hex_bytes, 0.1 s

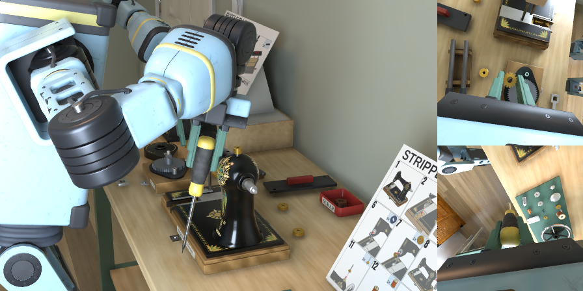R -29 409 1010, -21 97 -8, 97 22 6, 29. L -78 585 1591, 17 86 -49, -94 0 -34, 26. Base. Camera 696, 0 35 94, 100 0 0

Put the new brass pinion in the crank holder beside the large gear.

800800800800800800FFF800800800800800800FF27A78AF7FB
